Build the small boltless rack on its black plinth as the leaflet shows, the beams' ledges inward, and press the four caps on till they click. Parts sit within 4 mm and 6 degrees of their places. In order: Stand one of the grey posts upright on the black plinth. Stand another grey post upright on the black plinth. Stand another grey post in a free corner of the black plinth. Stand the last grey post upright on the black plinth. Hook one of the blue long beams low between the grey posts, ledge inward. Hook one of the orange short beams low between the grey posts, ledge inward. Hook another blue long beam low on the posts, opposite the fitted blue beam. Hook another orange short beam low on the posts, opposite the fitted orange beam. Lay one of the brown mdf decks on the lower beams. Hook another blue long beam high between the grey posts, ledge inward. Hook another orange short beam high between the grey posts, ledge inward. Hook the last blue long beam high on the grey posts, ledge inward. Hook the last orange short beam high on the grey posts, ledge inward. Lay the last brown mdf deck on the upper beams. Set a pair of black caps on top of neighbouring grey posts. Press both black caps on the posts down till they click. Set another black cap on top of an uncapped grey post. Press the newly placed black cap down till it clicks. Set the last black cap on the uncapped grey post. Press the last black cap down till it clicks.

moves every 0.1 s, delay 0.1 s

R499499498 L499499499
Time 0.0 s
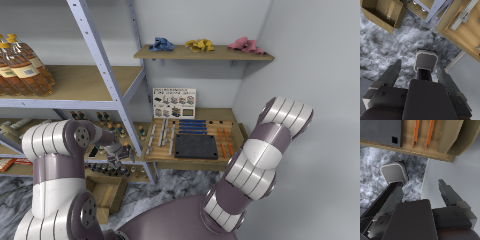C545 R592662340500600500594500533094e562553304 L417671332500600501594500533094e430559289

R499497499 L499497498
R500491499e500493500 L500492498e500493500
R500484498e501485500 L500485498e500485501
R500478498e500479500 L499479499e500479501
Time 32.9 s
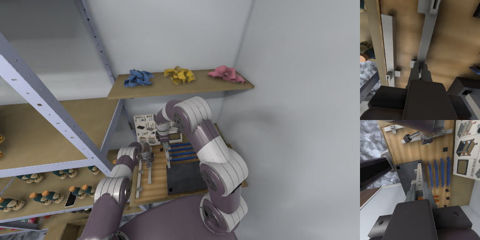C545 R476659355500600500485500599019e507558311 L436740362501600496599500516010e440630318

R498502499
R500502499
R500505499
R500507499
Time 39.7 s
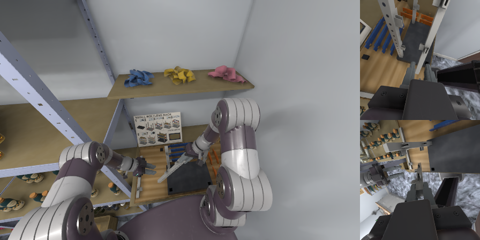C544 R507661332451587492586550513019e536550301 L458687330567573513530489405026e429583292

R560483493503500482500 L484512513485476511500
R560483493503500482500 L478517514484474511500
R558484493503500482500e504486478 L475522514484472511500e501502506
R552488494503500483500 L471525514484471511500
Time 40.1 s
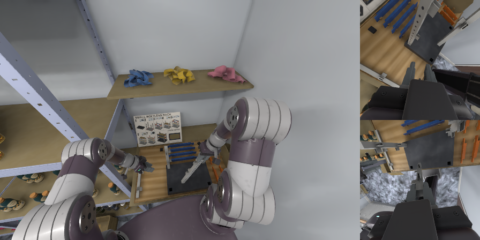C544 R529655330472596496595529515019e538544292 L451692335552584516559478422026e429582295

R544493495502499485500 L469527513484471510500
R533501496502500487500 L467529514487471511500
R522507497502500489500 L465530515490470512500
R512513497501500493500e500502502 L463531514492470513500e494517525
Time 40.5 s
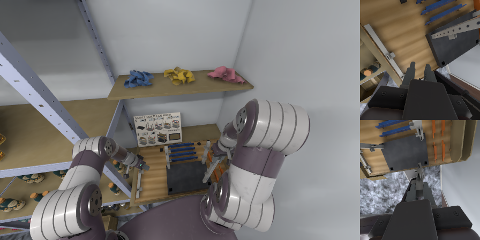C544 R549654328496600500599504515019e539543287 L437706342530595513590476465026e428591304

R504514498 L463532513492471513500
R501509499 L466534511492473514500
R500503499 L471534509493477514500
L481531505496486510500
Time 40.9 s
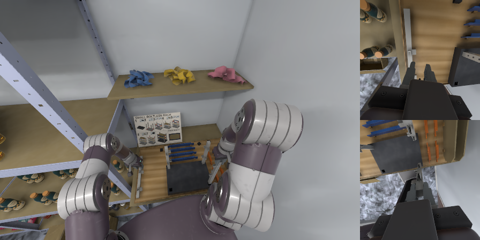C545 R551659328500600500599500515019e540545290 L423720347507599509599492506026e426602314

L490526501498494506500
R500498497 L496515499499498503500
hold
hold
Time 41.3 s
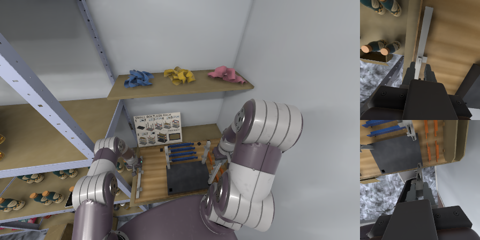C545 R551659327500600500599500515019e540545289 L419729348500600506599499516026e426609316

hold
hold
hold
hold
R500501498 L499507498500500501497
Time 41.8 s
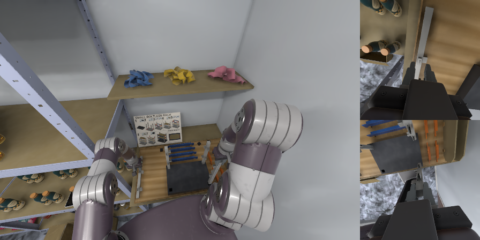C545 R551659327500600500599500515019e540545289 L419729348499600506599500516026e426609316

R500503497 L499515499
R500504497 L499518499
R500504498 L499517500501500500500
R500506499 L499516500
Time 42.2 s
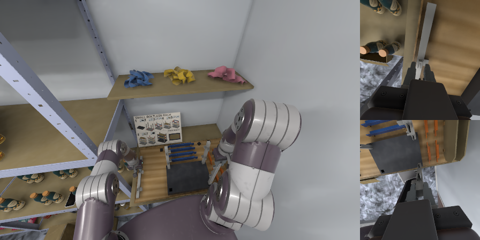C545 R551661327500600500599500515019e540545291 L418737349499600506599501516023e426616316

R500507499 L500514499
R499504498 L500508499
hold
hold
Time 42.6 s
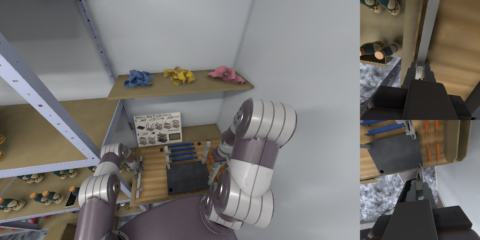C545 R551663327500600500599500515019e541546293 L418741349499600506599500516023e426620316

L500499498500500500477
L500499499
hold
hold
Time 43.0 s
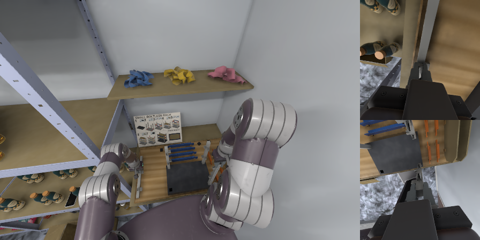C545 R551663327500600500599500515019e541546293 L418741349498600506599501516010e426620316

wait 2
R500506499
R500513499
R500514498
R500511498
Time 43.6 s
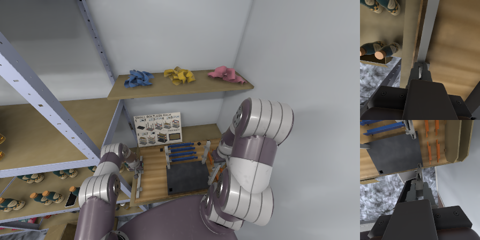C545 R551667327500600500599500515019e542548297 L418741349499600506599500516010e426620316

R500507498
R500503499500500500519
hold
hold
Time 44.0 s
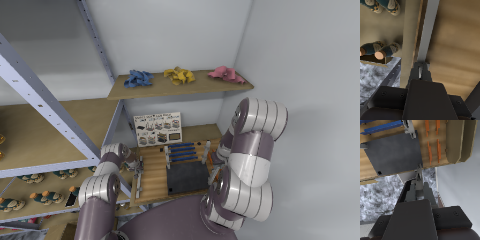C545 R551670327500600500599500515037e543550299 L418741349499600506599501516010e426620316

hold
R500497498
R500485498
R499473499500501500500
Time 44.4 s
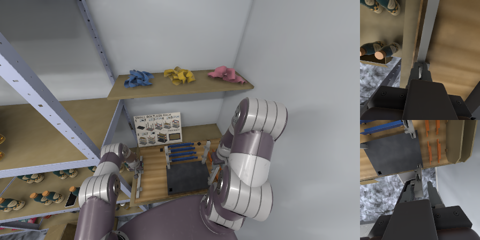C545 R551669327500600500599500515038e542548297 L418741349499600506599501516010e426620316

R496468498498506501500
R491471497495513503500
R487480497493522504500
R483489497492529505500
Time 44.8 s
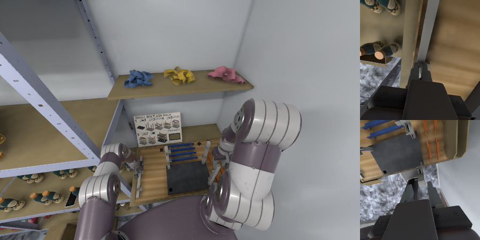C544 R549657327497600496600503502038e539544289 L418741349499600506599500516010e427620317

R480495497491535505500 L500499499
R477498497491538505500 L500497499
R476499497492539505500 L500485499
R476499497492540505500 L501472498500499499500
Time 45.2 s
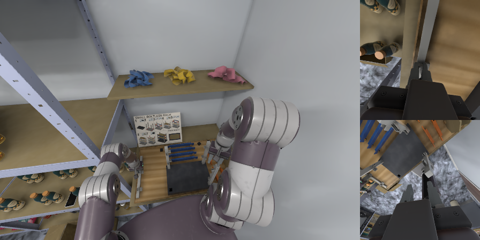C545 R540655326486598488587506452038e539544291 L418740348499600506599501516010e426618316

R477499497492540505500 L507464495498495494500
R477500497491540505500 L516462491497490489500
R477500498490539504500 L527465486496484485500
R477500498488539502500 L534470482494478482500
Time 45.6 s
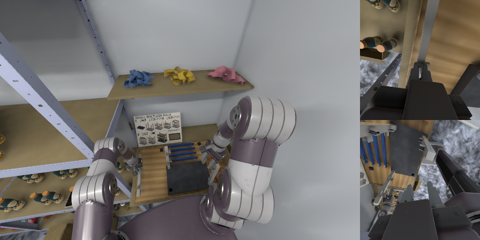C545 R532655325474596487552503415038e539544292 L422727347506600505597493523010e426607315

R478500497485538501500 L538474479493474480500
R478500497483537501500 L540475478493472480500
R478500497482537502500 L540475477490471482500
R479500497482537502500 L538476476486471482500
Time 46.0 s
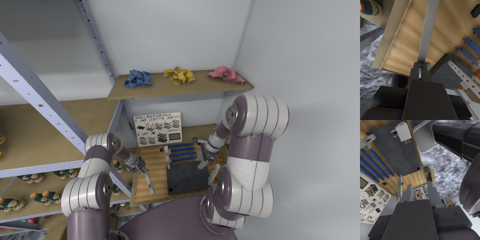C545 R521656324464592484493480402038e538545297 L439715338533594503573472562010e427594311

R479500497482537502500 L536477476484471482500
R478500498482537502500 L534477477483472483500
R478500498482536503500 L533477477483472483500
R478499498482536503500 L532477478484472482500
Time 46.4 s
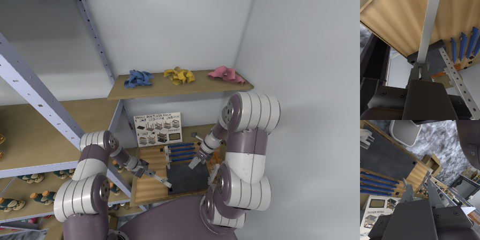C545 R513656324454587482451458424038e537546300 L452707330551586501539475589010e427591309

R479499499482535503500 L531478479485473482500
R481499499484533503500 L528479481486475484500
R485500499488526502500 L521483485489481487500
R490500499492518502500 L515488489492487490500
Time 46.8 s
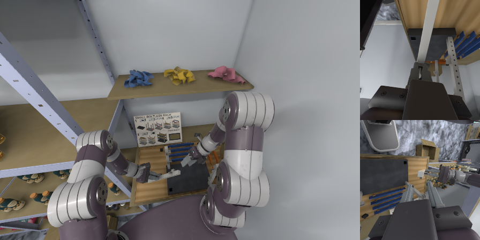C545 R504656324442580488424441475038e536547302 L466697321570571509493494600010e427587307

R495499499496509501500 L508493494496493495500
R499499499
L500499499500500499500
R500500499500500500500
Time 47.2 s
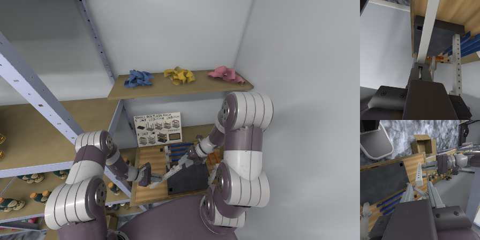C544 R502656324440579491422439487038e536547302 L469695319574567512484500599010e427588306

hold
hold
hold
R496506497500500501500
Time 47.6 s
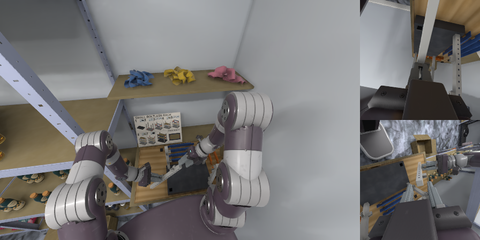C545 R502656324440579491422439487038e536547302 L469695319574566512484500599010e427588306

R491514497
R489516497
R489514497
R490512496
